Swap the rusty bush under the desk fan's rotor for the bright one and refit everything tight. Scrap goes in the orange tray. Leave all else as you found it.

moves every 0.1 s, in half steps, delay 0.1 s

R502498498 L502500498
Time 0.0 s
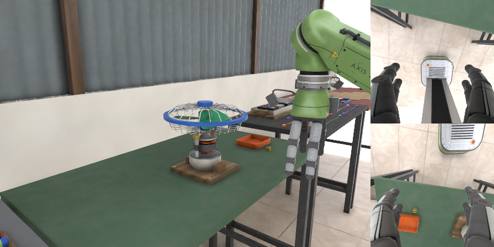C513 R607552490500600500447500415126t518426647i518574647m482574647r482426647e652515433 L566552398500600500553500585126t518574647i518426647m482426647r482574647e608517340

R502496498 L502496498
R500486498e500486500 L500486498e500486500
R500472498e500472500 L500472498e500472500
R502458498e500462500 L500458498e500462500
R502448498e500454502 L502450498e498456502
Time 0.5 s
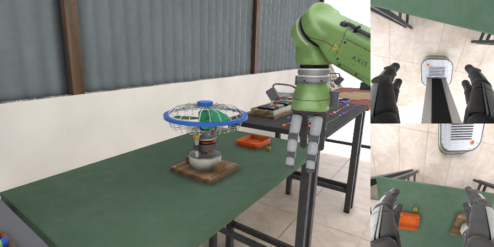C513 R607547490500600500447500415126t518426647i518574647m482574647r482426647e652510433 L566547398500600500553500585126t518574647i518426647m482426647r482574647e608512340

R502446498e498450502 L502446498e500454500
R500450498e500452500 L500450498e500456500
R500454498e500454500 L500452498e500456500
R500456498e500456500 L502456498e500458500
R502454498e500456500 L502454498e500458500
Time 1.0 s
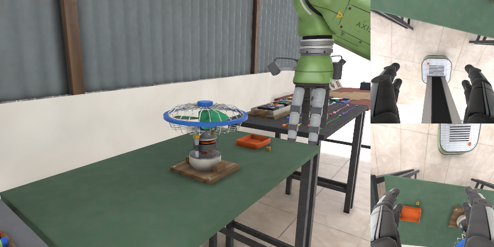C513 R606534490500600500447500415126t518426647i518574647m482574647r482426647e652499434 L566535398500600500553500585126t518574647i518426647m482426647r482574647e608501340

R502454498e500456500 L502454498e500458500
R502452498e500454500 L500452498e500456500
R500452498e500454500 L500454498e500456500
R500456498e500456500 L502456498e500456500
R500460498e500460500 L502460498e500458500
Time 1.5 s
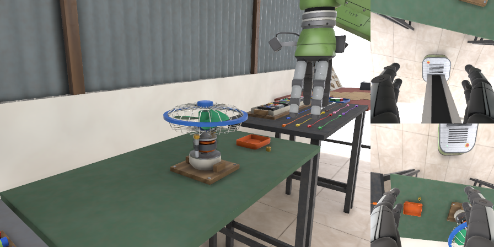C513 R606522490500600500447500415126t518426647i518574647m482574647r482426647e652487434 L566522398500600500553500585126t518574647i518426647m482426647r482574647e608489340

R502468498e500468500 L502468498e502464498
R502480498e500482500 L500480498e500480500
Re500492500 Le500492498
hold
hold
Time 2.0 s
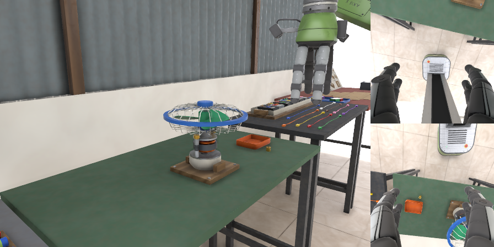C513 R607517490500600500447500415126t518426647i518574647m482574647r482426647e652480433 L566517398500600500553500585126t518574647i518426647m482426647r482574647e608481340

hold
R498498494t500505500i500495500m500495500r500505500 L504498506500468500500t500495500i500505500m500505500r500495500
R495498490t500510500i500490500m500490500r500510500 L503498512500436500500t500489500i500511500m500511500r500489500
R493498490t500511500i500489500m500489500r500511500 L505498516500426500500t500488500i500512500m500512500r500488500
R493498490t500510500i500489500m500489500r500511500 L505498516500426500500t500491500i500511500m500511500r500489500
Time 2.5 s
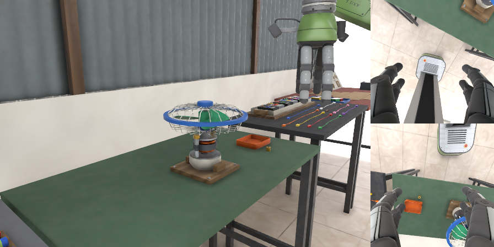C513 R606517489500600500447500415116t518434647i518566647m482566647r482434647e652480433 L566517400500600499525500597116t518566647i518434647m482434647r482566647e607482342

R493498488t500507500i500489500m500489500r500511500 L505498516500424500500t500494500i500511500m500511500r500489500
R493498488t500505500i500489500m500489500r500511500 L503498516502424500500t500495500i500511500m500511500r500489500
R495496488t500505500i500489500m500489500r500511500 L505498514502424500500t500495500i500511500m500511500r500489500
R495496488t500506500i500489500m500489500r500511500 L505498514500424500500t500493500i500511500m500511500r500489500
R493498490t500507500i500489500m500489500r500511500 L505500516500424500500t500492500i500511500m500511500r500489500
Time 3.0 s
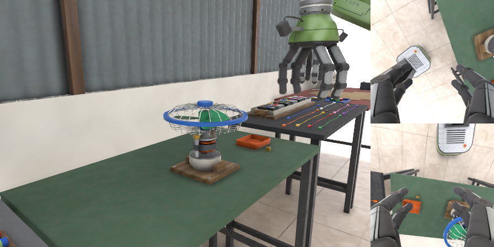C513 R603516486500600500447500415088t518445647i518549647m482549647r482451647e652480432 L567517405500600500456500590088t518555647i518451647m482451647r482549647e606482345

R491498489t500508500i500489500m500489500r500511500 L503498516500424500500t500492500i500510500m500510500r500490500
R493498490t500509500i500489500m500489500r500511500 L503498516500424500500t500491500i500505500m500505500r500495500
R493498490t500509500i500495500m500495500r500505500 L505498516502424500500t500491500i500504500m500504500r500496500
R493498488t500509500i500495500m500495500r500505500 L505498514502426500500t500491500
R493496488t500510500 L503498514500426500500t500492499i500518497m500518497r500482497
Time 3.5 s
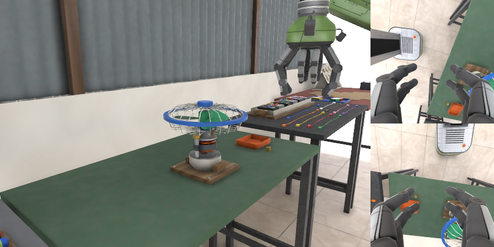C513 R601516484500600500447500415061t518458647i518536647m482536647r482464647e651480432 L568517410500600500408500539064t518541647i518462647m482462647r482538647e604482348

R493496488t500504499i500490498m500490498r500510498 L503498516500424500500t500499500i500501500m500501500r500499500
R493498490t500517496i500473492m500473492r500527492 L505500516500424500500t500499500
R493498490t500503499i500498499m500498499r500502499 L505498516500424500500t500501500
R493498488t500499501i500509502m500509502r500491502 L503498514502424500500
R495498488 L503498514502424500500
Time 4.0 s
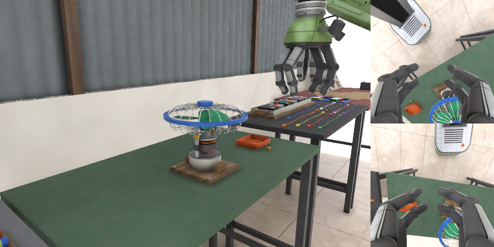C513 R598516481500600500447500415039t518470646i518525645m482525645r482475645e651480431 L568516416500600500407500462058t518537647i518464647m482464647r482536647e603482352

R495498490 L505500514500424500500
R493498490500502500500 L505498516500424500500
R493498488 L505498514500430500500
R493498488 L503498508500456500500
R493498488 L502498502502484500500
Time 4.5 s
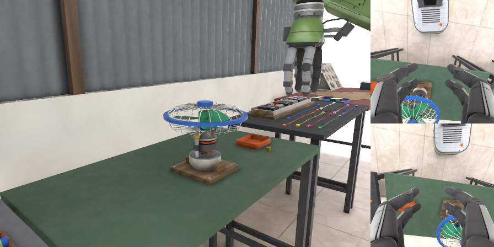C513 R596516479500600500447500415049t518467647i518533647m482533647r482467647e650480430 L569517420500600499446499416058t518537647i518463647m482463647r482537647e602482356

R493498488
R495498488
R497498492
hold
hold
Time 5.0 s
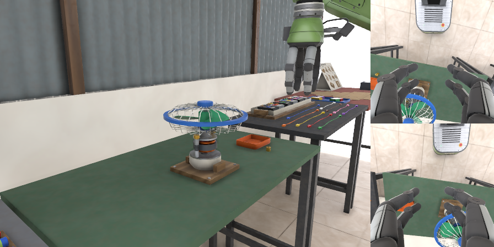C513 R595516477500600500447500415049t518467647i518533647m482533647r482467647e650480430 L569516420500600500447500415058t518537647i518463647m482463647r482537647e602482356

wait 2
L500498496
R502496496 L502498494
hold
R502498496
hold
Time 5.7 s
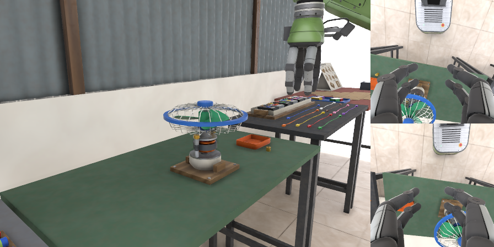C513 R595516477500600500447500415049t518467647i518533647m482533647r482467647e650480430 L569516420500600500447500415058t518537647i518463647m482463647r482537647e602482355

hold
hold
B504500499
B511499497
B520498494
B528498491
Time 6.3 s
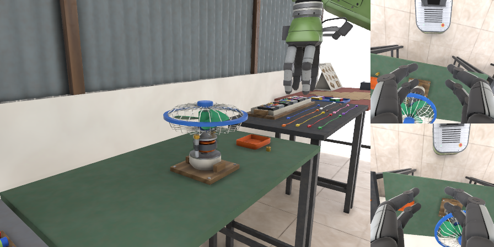C513 R594515478500600500446500416049t518467647i518533647m482533647r482467647e649480431 L568516421499600501446500416058t518537647i518463647m482463647r482537647e600482357

B535497489
B541496488
R496502502500500500500 B546496486
R500500500 B550496485
B553495484
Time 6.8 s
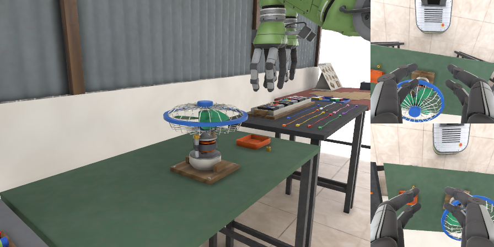C513 R581516494500600500442500418049t518467647i518533647m482533647r482467647e636480443 L553516439500600500442500418058t518537647i518463647m482463647r482537647e584482371

B554495483
B555495483
B555495483
B553495484
R502498498 B550496485
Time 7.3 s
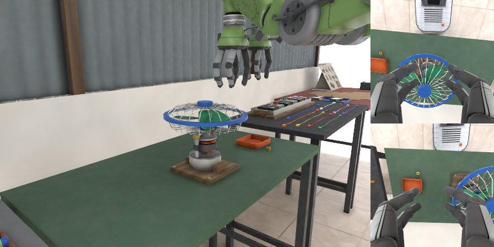C513 R566516517500600500437500422049t518467647i518533647m482533647r482467647e617480462 L534516464500600500437500422058t518537647i518463647m482463647r482537647e562482394

B546496486
B541497487
B535497489
B528498492
B520498494
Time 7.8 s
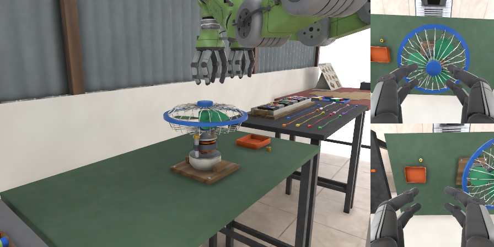C513 R555516537500600500433500425049t518467647i518533647m482533647r482467647e602480481 L520517485500600500433500425058t518537647i518463647m482463647r482537647e542482415

B512499496
hold
hold
hold
hold
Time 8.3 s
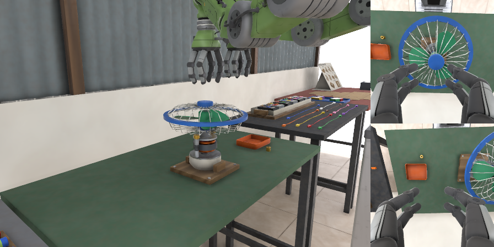C513 R554516538500600500433500426049t518467647i518533647m482533647r482467647e601480483 L519516487500600500433500426058t518537647i518463647m482463647r482537647e540482418

hold
hold
hold
hold
hold
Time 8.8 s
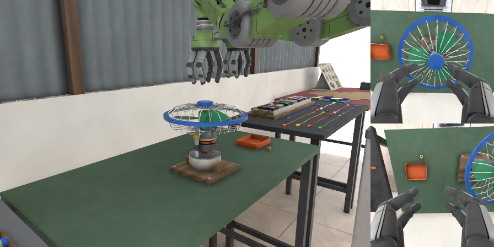C513 R554516539500600500433500426049t518467647i518533647m482533647r482467647e600480483 L519517487500600500433500426058t518537647i518463647m482463647r482537647e540482418

hold
R502504496 L500504496
R500516498e498518502 L500516498e500518502
R498526500e498528502 L500526500e500528502
R498526500e498526502 L500526500e500526502
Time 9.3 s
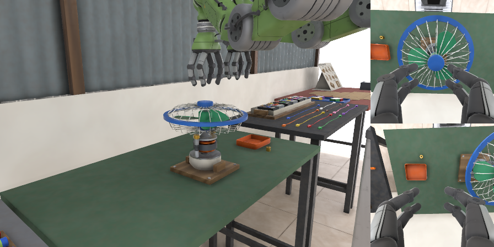C513 R554518538500600500433500426049t518467647i518533647m482533647r482467647e600482483 L519519487500600500433500426058t518537647i518463647m482463647r482537647e540484418

R500512498e500514500 L500514498e500514502
R502502496
hold
hold
hold
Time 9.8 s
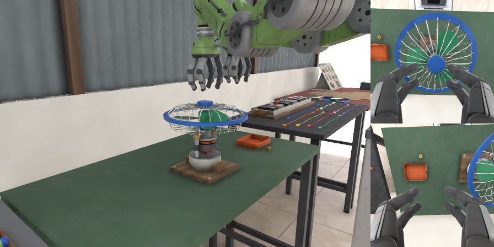C513 R554521539500600500433500426049t518467647i518533647m482533647r482467647e600486483 L519522487500600500433500426058t518537647i518463647m482463647r482537647e540487418

L497518488
L493538478e503524482
L495546482e503524482
L499544492500498500500t500497500i500503500m500503500r500497500e503518488
L500534496t500495500i500505500m500505500r500495500
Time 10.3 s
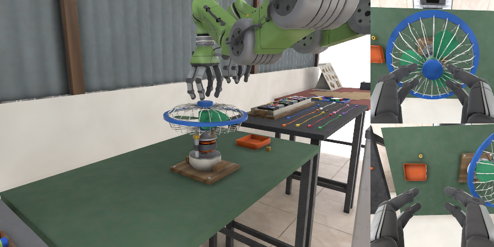C513 R554521539500600500433500426049t518467647i518533647m482533647r482467647e600486483 L518529484500600500433500426058t518537647i518463647m482463647r482537647e541491415

L502522498t500495500i500505500m500505500r500495500
L502510500t500495500i500505500m500505500r500495500
L500504498t500495500i500505500m500505500r500495500
Lt500495500i500506500m500506500r500494500
Lt500495500m500506500
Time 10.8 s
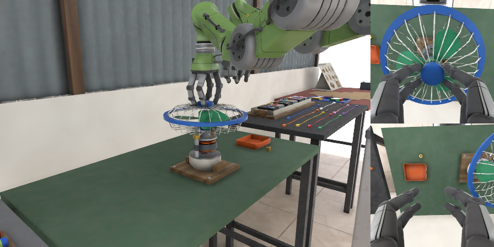C513 R554521539500600500433500426049t518467647i518533647m482533647r482467647e600486483 L518534484500600500434500425044t518529647i518469647m482470647r482531647e541494414

R500498498 Lt500495500i500506500m500506500r500494500
Lt500499500i500506500m500506500r500494500
Lt500501500i500506500m500506500r500494500
Li500507499m500502499r500494499
Lt500498499i500503499m500503499r500497499
Lt500481494i500525490m500526490r500474490
L500500496t500466485i500545475m500546475r500454475
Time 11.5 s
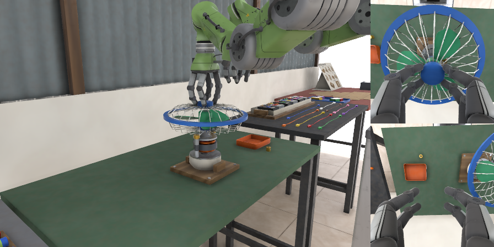C513 R554521539500600500433500426049t518467647i518533647m482533647r482467647e600486483 L518533484500600500434500425037t518527647i518474647m482475647r482526647e541494414

L500490496t500457475i500556459m500556458r500444459
Re500502500 L502478498i500555460m500555459r500446461e500478502
L502464498t499460476
R499498490500498500500 L498456494
R479506459500486500500 L481466481
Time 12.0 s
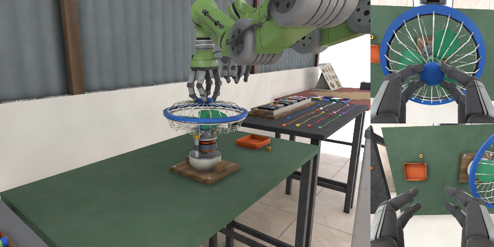C513 R554521539500600500433500426049t518467647i518533647m482533647r482467647e600486483 L518530484500600500433500425031t520523645i518476646m482477646r482523646e541490414

R454510429500474500500 L462474469
R444512412500468500500 L439490454
R442512410500466500500 L422498441
R444514410500466500500 L416502436e487506481
R446514412500466502500 L418502437e485506485
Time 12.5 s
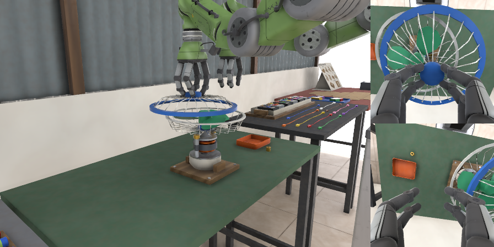C513 R541524519500600501454501411049t518467647i518533647m482533647r482467647e599489476 L503525473500600500433501425031t519523645i518476646m482477646r482523646e538487409

R446514412498466502500e495510492 L422502435e487504485
R446512412498466500500e492498493 L424500431e487504487
R445512414498466500500 L427502427
R445512414498466502500 L427504427
R447514416498468502500 L429504425
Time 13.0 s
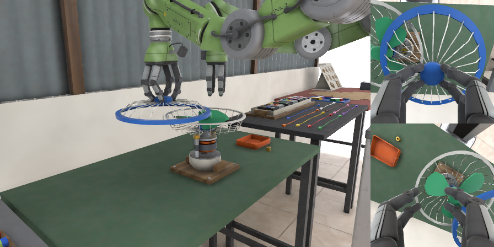C513 R527528498501600501482501402049t518467647i518533647m482533647r482467647e596490473 L484526457501600501433501425031t519523645i518476646m482477646r482523646e536488405

R455514427500474500500e475500488 L431508425
R475514456500484502500e484498493 L442526432e488500493
R493516486498494502500 L456552441
R502514498 L467572450
R504506502 L471582456
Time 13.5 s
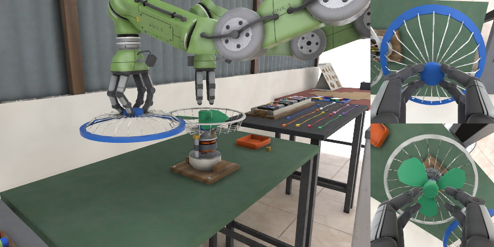C513 R517532483501600500501500400049t518467647i518533647m482533647r482467647e591491471 L466533438501600501433501425031t519523645i518476646m482477646r482523646e532489402

R504502502 L473588458
L473588460
L473588458
L473588458
L473586460
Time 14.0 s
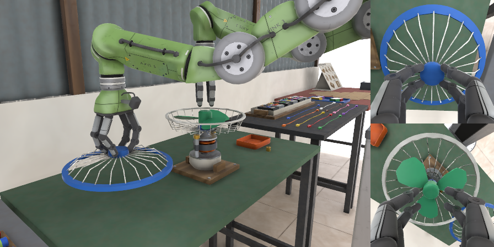C513 R518533483500600500501500400049t518467647i518533647m482533647r482467647e591492471 L458557426501600500433501425031t519523645i518476646m482477646r482523646e530500400

L476580464
L485562477
L497540492
L502518500
hold
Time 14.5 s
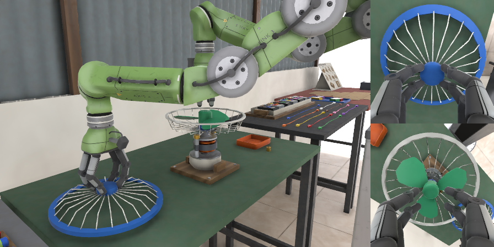C513 R517533483500600500501500400049t518467647i518533647m482533647r482467647e591492471 L452576418501600500434501425031t519523645i518476646m482477646r482523646e527506399

hold
hold
L502498500
hold
L502498502
R504500502
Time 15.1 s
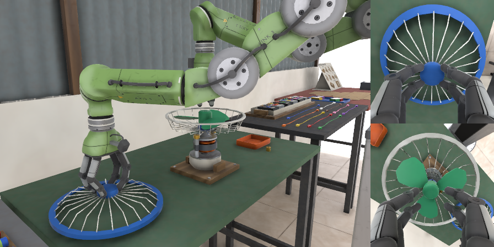C513 R518533483500600500501500400049t518467647i518533647m482533647r482467647e591492471 L452576418500600500433500425031t519523645i518476646m482477646r482523646e527506399

hold
hold
hold
R504516502 L504510500
R504532506 L504520500
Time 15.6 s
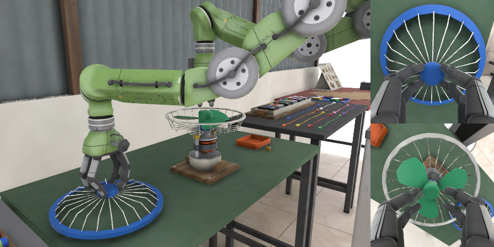C513 R518533483500600500501500400049t518467647i518533647m482533647r482467647e591492471 L452576419500600500433500425031t519523645i518476646m482477646r482523646e527506399

R504536506 L502518500
R504530502t500503500i500497500m500497500r500503500 L500510500t499469485i500546474m500546473r500456475
R504522500500502502500t500505500i500495500m500495500r500505500 L502506500t500489496i500518494m500518494r500483494
R504514500t500505500i500495500m500495500r500505500 L504504500t500501500i500500501m500500501r500500501
Rt500506500i500495500m500495500r500505500 Lt500501500i500499500m500499500r500501500
